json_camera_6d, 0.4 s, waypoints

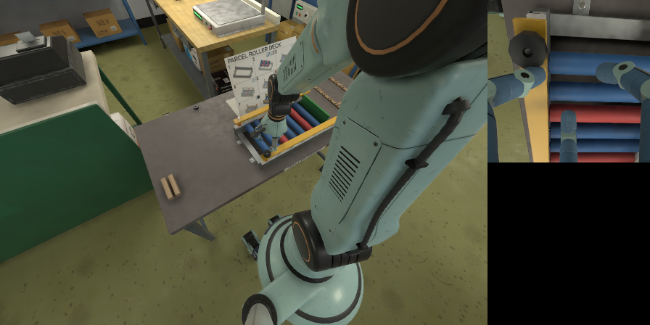R 106 -84 660, 0 46 89, -8 -88 46, 57, tips 0 -33 146, 33 19 147, -33 19 147. Base. Head -31 60. Camera 645, 0 -50 -87
{"arm": {"position": [0.106, -0.084, 0.660], "rotation": [-0.997, 0.069, -0.041, -0.080, -0.884, 0.461], "gripper": 0.057, "thumb": [0.000, -0.033, 0.146], "index": [0.033, 0.019, 0.147], "middle": [-0.033, 0.019, 0.147]}, "base": [0.000, 0.000, 0.000], "head": [-0.539, 1.050]}

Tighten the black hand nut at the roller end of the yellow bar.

{"arm": {"position": [0.098, -0.061, 0.648], "rotation": [-0.997, 0.070, -0.040, -0.081, -0.888, 0.453], "gripper": 0.062, "thumb": [0.000, -0.041, 0.147], "index": [0.033, 0.019, 0.147], "middle": [-0.033, 0.019, 0.147]}, "base": [0.000, 0.000, 0.000], "head": [-0.537, 1.050]}
